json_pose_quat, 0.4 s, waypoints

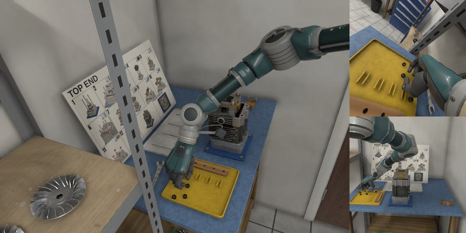R 566 -24 817, -1 5 -100, 9 99 5, 6, tips 18 32 106, 18 63 108, 7 43 75, -10 41 66, -21 39 60. Base. Camera 308 440 1443, 41 -72 -57, -90 -43 -10
{"arm": {"position": [0.566, -0.024, 0.817], "rotation": [0.006, -0.045, -0.999, -0.025], "gripper": 0.006, "thumb": [0.018, 0.032, 0.106], "index": [0.018, 0.063, 0.108], "middle": [0.007, 0.043, 0.075], "ring": [-0.010, 0.041, 0.066], "little": [-0.021, 0.039, 0.060]}, "base": [0.000, 0.000, 0.000]}

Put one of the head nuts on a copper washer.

{"arm": {"position": [0.560, -0.023, 0.805], "rotation": [0.005, -0.060, -0.998, -0.025], "ring": [-0.011, 0.041, 0.066]}}
